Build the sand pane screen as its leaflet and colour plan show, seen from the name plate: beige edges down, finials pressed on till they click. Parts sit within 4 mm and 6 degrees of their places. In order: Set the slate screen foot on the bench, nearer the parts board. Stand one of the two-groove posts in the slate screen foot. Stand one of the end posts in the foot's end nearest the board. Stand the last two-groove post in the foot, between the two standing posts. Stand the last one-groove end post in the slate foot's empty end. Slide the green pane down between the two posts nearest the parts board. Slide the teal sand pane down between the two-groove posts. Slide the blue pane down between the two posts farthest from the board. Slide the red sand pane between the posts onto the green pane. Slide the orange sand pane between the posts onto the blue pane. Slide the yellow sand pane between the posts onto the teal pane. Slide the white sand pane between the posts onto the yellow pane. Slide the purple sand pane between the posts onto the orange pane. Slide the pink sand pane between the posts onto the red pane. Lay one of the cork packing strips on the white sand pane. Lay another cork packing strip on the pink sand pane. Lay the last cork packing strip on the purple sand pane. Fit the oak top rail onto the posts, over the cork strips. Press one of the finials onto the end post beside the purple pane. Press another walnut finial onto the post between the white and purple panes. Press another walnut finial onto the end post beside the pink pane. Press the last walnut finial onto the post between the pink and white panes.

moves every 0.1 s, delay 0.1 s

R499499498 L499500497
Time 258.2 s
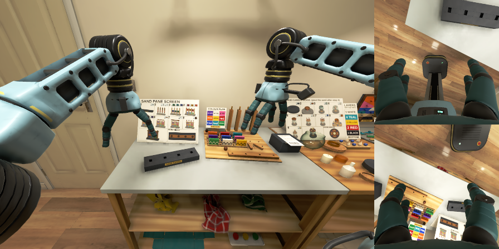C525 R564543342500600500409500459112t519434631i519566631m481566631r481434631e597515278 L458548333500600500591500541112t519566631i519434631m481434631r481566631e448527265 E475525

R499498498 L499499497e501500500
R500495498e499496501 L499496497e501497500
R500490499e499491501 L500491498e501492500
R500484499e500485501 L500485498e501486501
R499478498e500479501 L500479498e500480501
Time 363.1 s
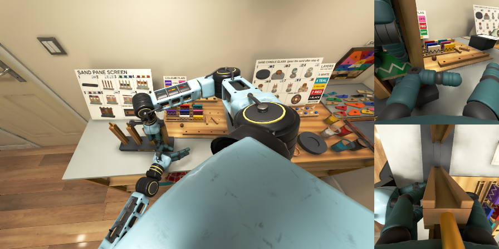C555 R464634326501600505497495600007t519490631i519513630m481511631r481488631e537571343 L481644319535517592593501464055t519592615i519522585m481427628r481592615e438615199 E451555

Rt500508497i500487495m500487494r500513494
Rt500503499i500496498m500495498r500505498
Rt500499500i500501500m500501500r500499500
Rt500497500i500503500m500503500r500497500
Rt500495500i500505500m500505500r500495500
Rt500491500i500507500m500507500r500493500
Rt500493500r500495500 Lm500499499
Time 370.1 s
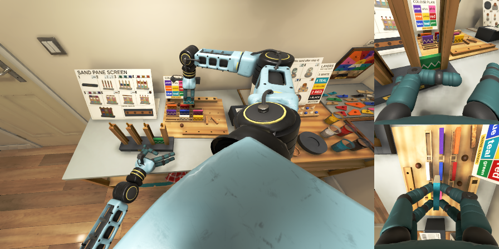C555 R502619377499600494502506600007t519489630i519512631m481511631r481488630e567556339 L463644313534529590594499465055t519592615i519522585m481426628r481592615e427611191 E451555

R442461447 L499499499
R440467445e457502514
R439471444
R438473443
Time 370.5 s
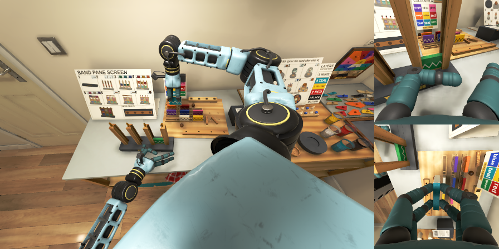C555 R484606361500600493502507600007t519489630i519512631m481511631r481488630e557557343 L463644313534530589594500465055t519592615i519522585m481426628r481592615e427611191 E451555

R438474443
R439475443
R441477445
R445480449
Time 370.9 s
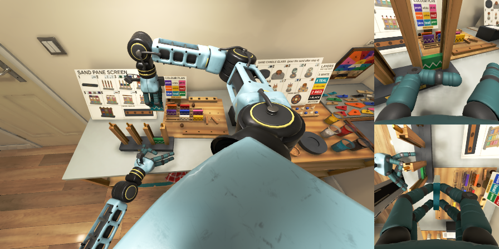C555 R464598344500600493502507600007t519489630i519512631m481511631r481488630e540557346 L463644313534530589594500465055t519592615i519522585m481426628r481592615e428612191 E451555

R454486457
R464492466
R478500478
R489505488
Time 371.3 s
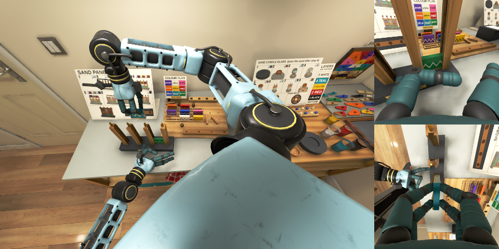C555 R449593330500600493502507600007t519489630i519512631m481511631r481488630e522557345 L463644313534529589594500465055t519592615i519522585m481426628r481592615e428612191 E451555

R496507494
R499507497
hold
hold
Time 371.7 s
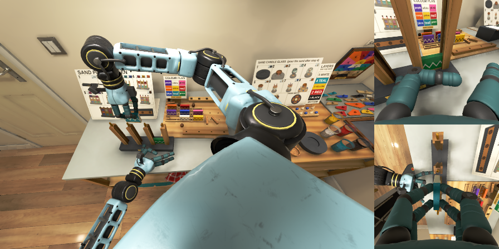C555 R446595327500600493502507600007t519489630i519512631m481511631r481488630e519558344 L463644313534529589594500465055t519592615i519522585m481426628r481592615e428612191 E451555

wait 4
R501500499
hold
hold
R503502499502498502500 L501499503
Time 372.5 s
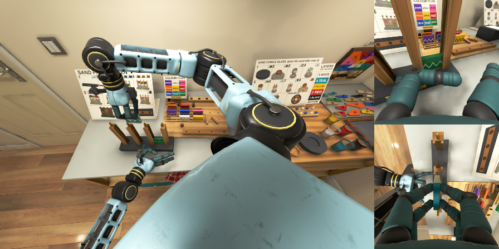C555 R446596327500600493502507600007t519489630i519512631m481511631r481488630e519558344 L463644313534529589594500465055t519592615i519522585m481426628r481592615e428612191 E451555

R505504499503496505500 L502499506501500500500
R507508499504496507500 L502499510
R507511498503497508500 L502500512
R506513499 L502500512
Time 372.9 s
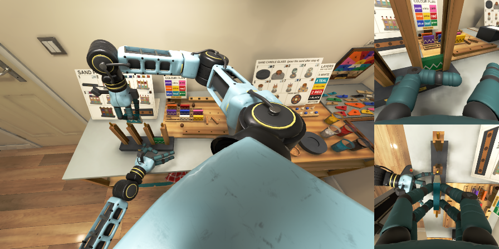C555 R447597327496600495499505600007t519489630i519512631m481511631r481488630e522559345 L463644315534529590594500465055t519592615i519522585m481426628r481592615e428611193 E451555

R504514498 L501499512
R501514499 L500499509
R500514498 L500499507
R499516498500500498500
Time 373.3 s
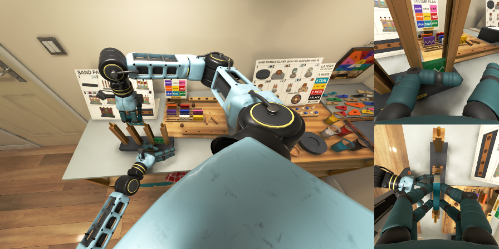C555 R448601327491600497497503600007t519489630i519512631m481511631r481488630e526561345 L463644319534529590593500465055t519592615i519522585m481426628r481592615e428611197 E451555

R498518498500500496500
R496525499500500493500
R494533499500500491500 L500499499
R495540499
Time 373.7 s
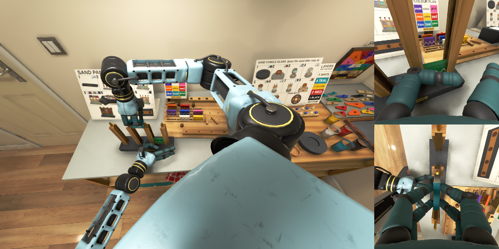C555 R447607327495600497497503600007t519489630i519512631m481511631r481488630e524563344 L463644320534529590594500465055t519592615i519522585m481426628r481592615e428611198 E451555

R497544498500500496500
R500545499
R501544498
R501539499
